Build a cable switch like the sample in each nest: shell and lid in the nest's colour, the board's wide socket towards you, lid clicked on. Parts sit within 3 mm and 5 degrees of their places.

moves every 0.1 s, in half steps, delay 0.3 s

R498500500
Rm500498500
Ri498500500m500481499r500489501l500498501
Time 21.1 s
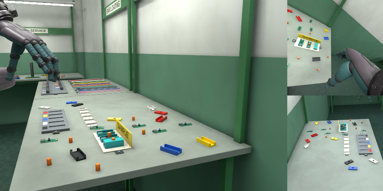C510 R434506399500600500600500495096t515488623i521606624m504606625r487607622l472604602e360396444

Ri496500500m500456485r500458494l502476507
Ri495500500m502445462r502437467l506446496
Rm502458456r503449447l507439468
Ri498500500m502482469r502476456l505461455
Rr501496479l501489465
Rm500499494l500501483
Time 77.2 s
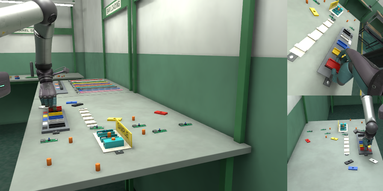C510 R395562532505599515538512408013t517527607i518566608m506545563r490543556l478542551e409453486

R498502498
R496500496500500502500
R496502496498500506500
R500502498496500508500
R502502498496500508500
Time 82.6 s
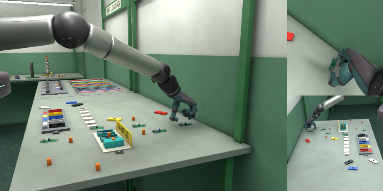C510 R544563482500600500592500538029t516516607i516578608m506543574r490540566l478539559e453477420

R496518498i501495500
R498508498t501502500i501495500
R498504498i500495500
Rt500503500i500495500
Rt500504500i500495500
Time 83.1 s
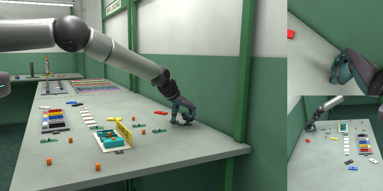C510 R543566483500600500592500538019t517522606i517570608m506543574r490540566l478539559e453479421

Rt500501500i500499500
Rt500503498i501497498m500500498r500500499l501500499
R496500498t500504498i501496498m500500497r500500497l501500497
R496496498t500505498i501494498m500500497
R496476498i501493498m500500497r500500497
R490454500502498500500t500506498i501492497m500500497r500500497l500500498
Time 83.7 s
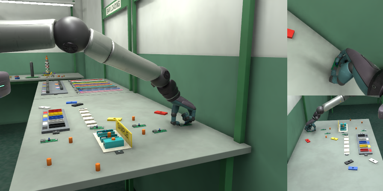C510 R543567483500600500593500538015t517524607i517566608m507543574r490540566l479539559e453480421

R462430507
R426426516504498502500m500500497r499500497l501501498e489396474
R387444526504498504500m500500497r499500497l501501498
R363470527506500504500
R347490531506500504500m500500497r500501497l500500498
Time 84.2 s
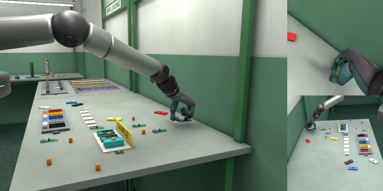C510 R541561483500600501592500539015t517525607i517566608m507543569r491540561l479539555e453474418

R343498533506498506500
R341500533
R343500533504498506500m500501499r500501499l500501499
R343500533506500506500e474452515
R343500533506500506500e486474500
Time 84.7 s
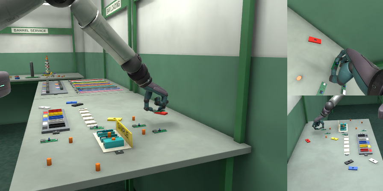C510 R513554490498600505592500539015t517525607i517566608m507543564r490541557l479540552e447448419

R345500533506500504500m500501499r500502499l500501499e492486496
R345498533506498504500e496494504
R345498535506498504500e498498514
R345498535506498504500e500502524
R345500533506498504500e501508534
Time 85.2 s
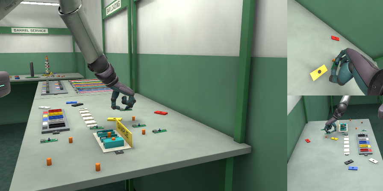C510 R478554498494600508592502540015t517525607i517566608m507544563r490542556l478541551e441437422

R345500533506498504500e501514546
R345498533506500504500e499518558
R345498533504500506500e497522570
R345498533504498506500e492526582
R347500533504498504500e488530592
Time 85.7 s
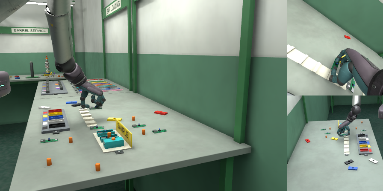C510 R444554506492599512591502542015t517525607i517566608m507545563r490543556l478542551e441438427

R355506531506498504500
R369512527
R408524518
R448534509502498502500
R480528504
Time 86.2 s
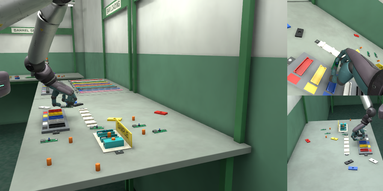C510 R410554514488598516591504542015t517525607i517566608m507545563r490543556l478542551e439444446

hold
hold
hold
R500500498
R500504498500502502500
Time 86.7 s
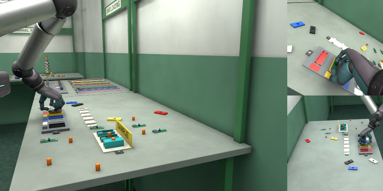C510 R398559517487598517590505543015t517525607i517566608m507545563r490543556l478542551e437451457

R500508500498502502500
R498508500
R498506500
R500502500
R502502500502500498500
R500502498504500494500
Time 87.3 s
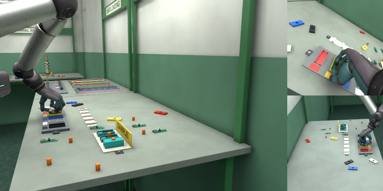C510 R398561517486598517590506542015t517525607i517566608m507545563r490543556l478542551e437452457

R498504496506500490500
R496504496506500490500
R496504496
R498506496504500496500
R498506496504500498500
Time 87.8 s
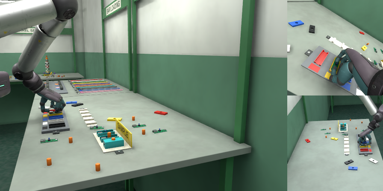C510 R399562517489598518591503542015t517525607i517566608m507545563r490543556l478542551e437453458

R498508498
R498508498
hold
R498504498
hold
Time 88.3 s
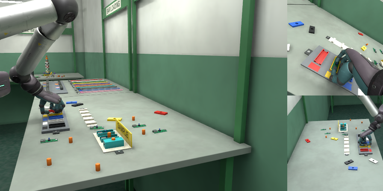C510 R399563517492597521590498543015t517525607i517566608m507545563r490543556l478542551e436455460

hold
Rt499502499i501495498
R498500500t500500501i500499500
R498498500t500498500i500502500e504504498
R500492498t499495500i499504500
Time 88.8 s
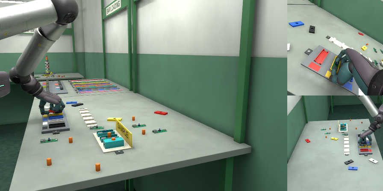C510 R399564517492597522590498543015t518525606i517567609m507545563r490543556l478542551e437456460

R506474494t497489502i498512499m500499503r500499502l500499501
R520454490498500498500t498492500i499510499m500499507r500496504l501497503
R559454475496500498500m500498507r500499505l500499504
R601464460494500498500i500501499m500499507r500499503l500499503e518438404
R635482447492500498500m500500505r500500506l501499506e524444382
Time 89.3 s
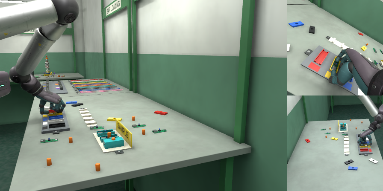C510 R399562517492597521590498543023t517520607i516572609m507545563r490543556l478542551e437455459

R649490441490500496500e518452384
R653496439490500496500r500499504
R653498439490500496500m500500501
R655498439490500496500r500500501
R655498439490500496500e493474434
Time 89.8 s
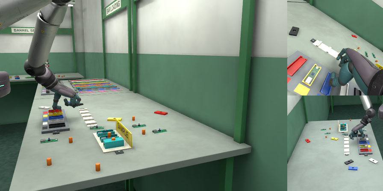C510 R421556508493598517590499543029t516516607i516578607m507543573r490541564l479539558e440442439

R655496439490500496500e493480446
R653498439490500496500
R655496439490500494500
R653498441492500494500
R647504443492500496500e504506508
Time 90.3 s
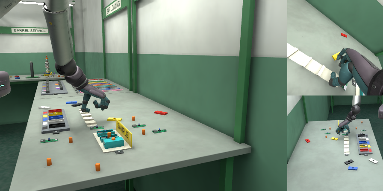C510 R456556495496600509590500543029t516516607i516578607m507543574r491540566l479539559e440435422

R633514449492500496500
R593528464
R548538479496500496500
R516532490
hold
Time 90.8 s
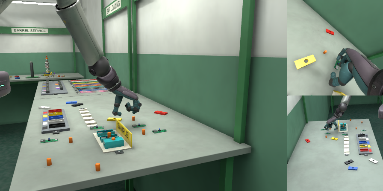C510 R487556483498600502590500543029t516516607i516578607m507543574r491540566l479539559e439434421

hold
hold
hold
hold
hold
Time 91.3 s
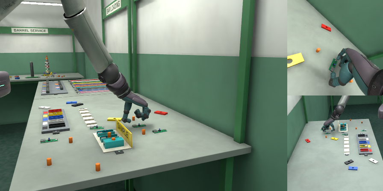C510 R496562479500600500590500543029t516516607i516578607m507543574r491540566l479539559e443439422

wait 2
R496510498t501505499i501495500
R498520498
R498524498t501505500
R498518498t500503500i500495500
R498510498i500495500
R498504498500500500500t500502500i500495500
Ri501495500
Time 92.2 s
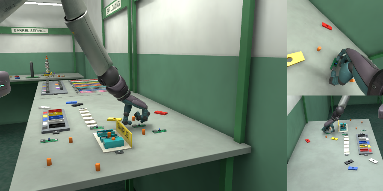C510 R496565479500600500590500543023t517521606i517573607m507543574r491540566l479539559e444442421

Rt501503500i501495500
Rt501503500i501496500
Rt500500499i499500500
Rt500502499i500498499m500500499r500500499l500501499
R498496498t500503499i500497499m500500497r500500497l500500498
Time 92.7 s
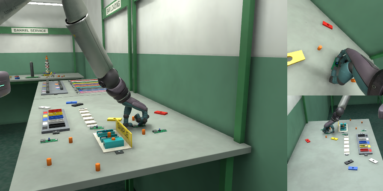C510 R496567479500600500590500543016t517523606i518566607m507543574r491540566l479539559e445444421

R498476498t500504499i501496498l500500497
R490452500502500500500t500504499i501494498m500500497r500500497l500500497
R460432509504500502500t500505498i501493497m500500497r499500497e466440499
R422428516506500504500i501492497m500500497l501501498e460434489
R383448526506500506500t500506498m500500497r500500497l501501498e468450479
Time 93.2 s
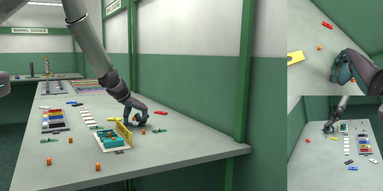C510 R496566479500600500590500543015t517525607i517567608m507543572r491540564l479539558e444442421

R359472531508500506500
R347492535508500508500m500500497r500501497l500500498
R345498535508500506500
R343500535508500506500t499506497m500500497r500501498l500501498e506508508
R343500535508500506500e510516518
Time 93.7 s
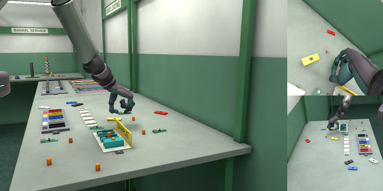C510 R478554484497600504590501543015t518525607i517566608m507543567r490540560l479540554e438431418

R343498537508500508500e513520530
R343498537508500506500m500501499r499501499l500501499
R343498535508500506500
R345502535510500506500
R353504533508500506500e508546588
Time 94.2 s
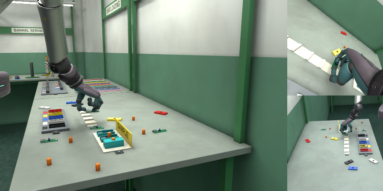C510 R444554492493599510590502543015t517525607i517567608m507543564r490541557l479541552e439433420

R367512529508500506500
R404524520
R446534509
R478528502502500502500
hold
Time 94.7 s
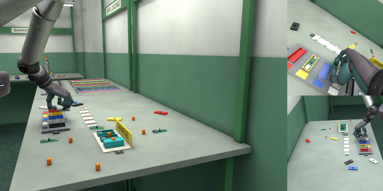C510 R411554501488598516590504543015t517525607i517567608m507544563r490542556l478542551e441441438

hold
hold
hold
hold
hold
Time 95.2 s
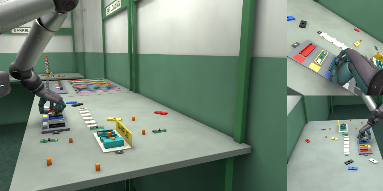C510 R404559502487598518590504543015t517525607i517567608m507544563r490542556l478542551e442449445

R500498500
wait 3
R498500498
R498504500498498500500
R498506500498498502500
R498506500498498502500
R500506498
R500504498
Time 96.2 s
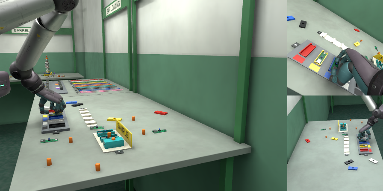C510 R404560502487598517590505543015t517525607i517567608m507544563r490542556l478542551e442449445

R500502500500500496500t499505498i502491496r500501499
R500502498504500492500
R498504498506500490500
R498504494506500492500
R498504494504500494500
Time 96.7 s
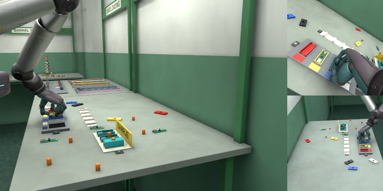C510 R404561502486598516590505544015t517525607i517567608m507544563r490542556l478542551e442449445

R498506496504500496500
R498508498504500498500
R498510498
R498508498
hold
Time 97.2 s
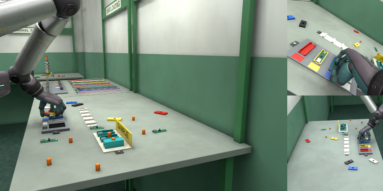C510 R405562502491598520590499544015t517525607i518566608m507544563r490543556l478542551e442452448

hold
hold
R498498498t499503499i500496498
R498496500t499500500i500499500
R498494498t500498500i500502500
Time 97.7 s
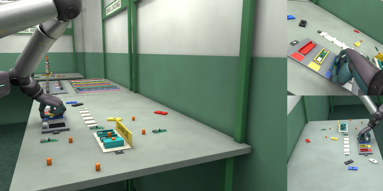C510 R405564502492597521590498544015t517525607i518566608m507544563r490543556l478542551e442454449

R500490498t500495500i500504500
R506472498500498500500t500494500i499508500m500499503r500499502l500499501
R520456498498496498500t500497499i499506499m500500506r500497503l501497503e497450460
R560456495498490498500i499503499m500499507r500498506l500499504
R606468490496484496500m500500506r500499504l500499503
